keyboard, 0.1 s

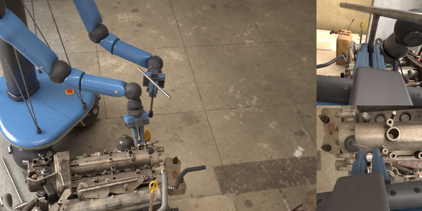R 42 1525 1136, 18 87 -46, -93 0 -36, 15. L 89 1382 1282, -5 -16 -99, -100 0 5, 9. Camera 2103, 6 75 66, 100 -8 0

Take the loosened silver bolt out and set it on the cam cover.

R> a12 r7 s8 k1 e1 x15 L> x9
